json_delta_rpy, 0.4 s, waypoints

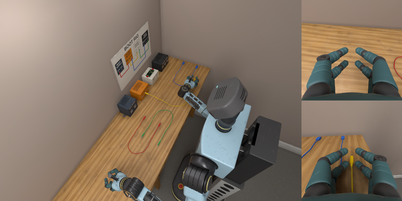R 353 -564 856, -6 -96 -28, -100 6 0, 16, tips 19 -16 131, 19 16 131, -19 16 131, -19 -16 131. L 472 396 954, 79 6 -62, 8 -100 0, 16, tips 19 16 131, 19 -16 131, -19 -16 131, -19 16 131. Base. Camera 103 440 1945, 35 -48 -80, -87 -49 -8

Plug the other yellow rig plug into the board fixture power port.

{"right": {"position": {"x": -0.3, "y": -2.0, "z": -12.3}, "rotation": {"roll": -1.9, "pitch": -0.1, "yaw": -0.2}, "grip": 0.15, "thumb": {"thumb_x": 0.0, "thumb_y": -0.3, "thumb_z": 0.4}, "index": {"index_x": 0.0, "index_y": 0.3, "index_z": 0.1}, "middle": {"middle_x": 0.0, "middle_y": 0.2, "middle_z": 0.1}, "ring": {"ring_x": 0.0, "ring_y": -0.2, "ring_z": 0.1}}, "left": {"rotation": {"roll": -0.1, "pitch": 0.0, "yaw": 0.0}, "thumb": {"thumb_x": 0.0, "thumb_y": -0.5, "thumb_z": 0.0}, "index": {"index_x": 0.0, "index_y": 0.4, "index_z": -0.1}, "middle": {"middle_x": 0.0, "middle_y": -0.6, "middle_z": -0.2}, "ring": {"ring_x": 0.0, "ring_y": 0.7, "ring_z": 0.2}}, "base": {"forward": 0.0, "left": -0.2, "turn_left": 0.0}}
